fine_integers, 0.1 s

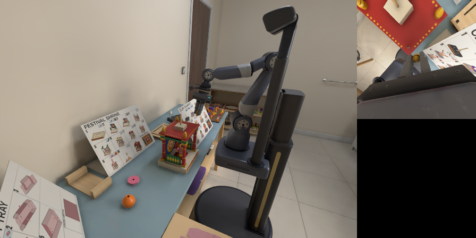R 306 117 281, 14 21 -97, 86 -50 1, 19. Base. Camera 32 1024 632, 37 -84 -39, -91 -41 3
30638,11723,28083,-26040,-14987,-3464,1857,0,0,0

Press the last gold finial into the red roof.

30531,15855,27358,-25952,-14944,-3531,0,1,16,1
